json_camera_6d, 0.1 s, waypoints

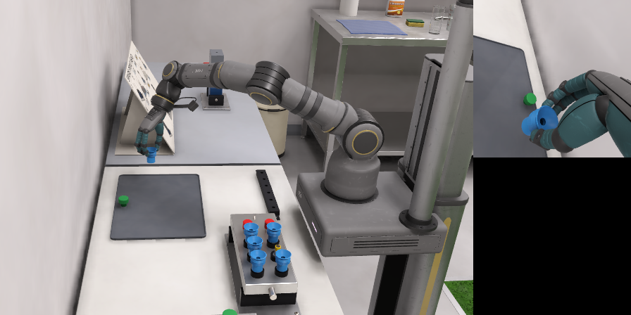R -235 -21 1512, -6 89 45, -66 30 -69, 26, tips 13 20 105, 20 58 105, 5 58 105. Base. Camera 812, 5 -89 -45
{"arm": {"position": [-0.235, -0.021, 1.512], "rotation": [0.752, 0.337, -0.567, -0.656, 0.303, -0.691], "gripper": 0.026, "thumb": [0.013, 0.020, 0.105], "index": [0.020, 0.058, 0.105], "middle": [0.005, 0.058, 0.105]}, "base": [0.000, 0.000, 0.000]}

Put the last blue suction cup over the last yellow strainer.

{"arm": {"position": [-0.179, -0.014, 1.444], "rotation": [0.912, 0.222, -0.344, -0.406, 0.391, -0.826], "gripper": 0.011, "thumb": [0.014, 0.033, 0.102], "index": [0.019, 0.052, 0.104], "middle": [0.005, 0.051, 0.104]}, "base": [0.000, 0.000, 0.000]}
